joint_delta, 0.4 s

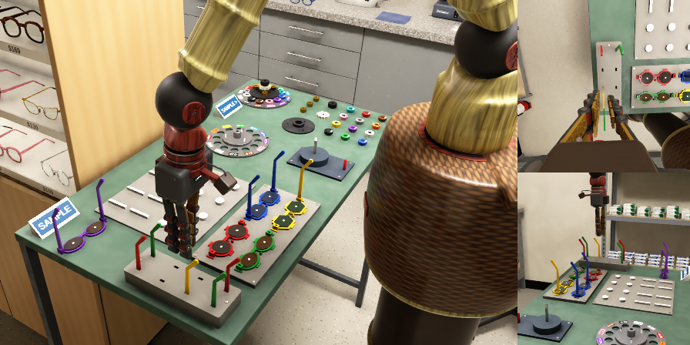R joints -27 31 18 100 -6 29 57, 549 253 151, 5 -3 -100, -42 -91 1, 16. Torso joints 418. Base. Camera 378 920 754, 6 -83 -55, -100 -9 3

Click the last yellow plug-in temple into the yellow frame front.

R500502502500503493497500 B500500500
